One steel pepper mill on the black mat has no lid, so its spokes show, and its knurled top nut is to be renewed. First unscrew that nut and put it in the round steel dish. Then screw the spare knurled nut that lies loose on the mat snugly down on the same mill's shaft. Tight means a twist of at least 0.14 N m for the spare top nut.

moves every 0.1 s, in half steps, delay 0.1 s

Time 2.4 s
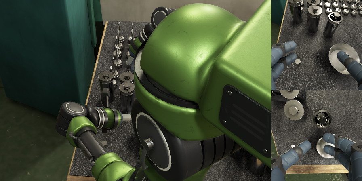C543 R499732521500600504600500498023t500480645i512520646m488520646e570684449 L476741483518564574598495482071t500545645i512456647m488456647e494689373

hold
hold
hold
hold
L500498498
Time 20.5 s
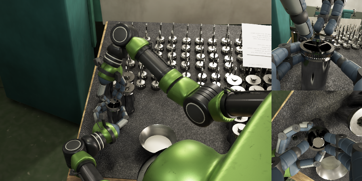C543 R472752515500600500572500569026t500478645i512521646m488521646e544716467 L472764513519502598598500481045t500530645i512467646m488469647e485736391

R504498498500568500500t500504500
R502498498500594500500t500504500i500495500m500496500
R502498500500614500500t500504500i500496500m500496500
R500498500500622502500t500504500m500496500
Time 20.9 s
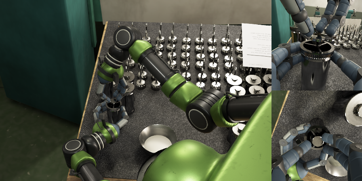C543 R472752515501600500589499545018t500482645i512516646m488517646e546721464 L472764513519502598598500481045t500530645i512467646m488469647e485736391

R500498500502626502500t500503499i500498499m500498499 Lt500474492m500524492
R500498500502620502500t500509497i500493498m500493498
R500498500502588502500t500502500i500498500m500499500
R500498500t500506498i500495499m500495499
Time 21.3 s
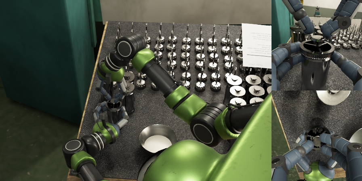C543 R472752515501600500598499478008t500487644i512512646m488513645e549727457 L472764513519502598598500481045t500530645i512467646m488470646e485736391

R500508498t500496502i500503501m500502501
R502516498500498500500
R502518498500456500500i500503501
R502514498500410500500
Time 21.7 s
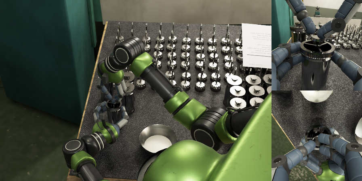C543 R472753515500600500591500459006t500488645i512511646m488511645e549729455 L472764513519502598598500481045t500531645i512467646m488470646e485736391

R502512500500374500500i500502501m500502502
R502512500500356500500i500503502m500503503
R502512502498350500500m500504503
R502510500498356502500 L502504500
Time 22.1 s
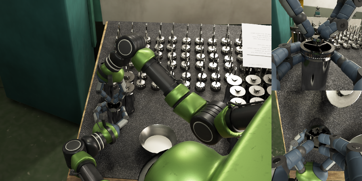C543 R472753515501600501599499514007t500486645i512511645m488509644e548725460 L472764513519502598598500481045t500531645i512467646m488470646e485735391

R500502500498394502500i500504503m500507504
R500494500498446504500m500508504
R500494500498518502500i500505503m500508504
R502496500498580502500m500508504
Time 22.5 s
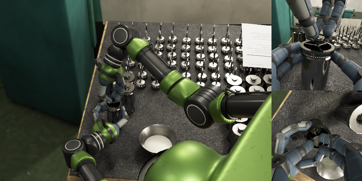C543 R472752515500600501572499569009t500486645i512513647m488511646e544717467 L472764514519502598598500481045t500531645i512468646m488470646e485736391

R502498500498622502500
R502498498500640502500i500499499m500505502
R500498500500646502500i500498498m500498498
R500498500502642504500m500496497
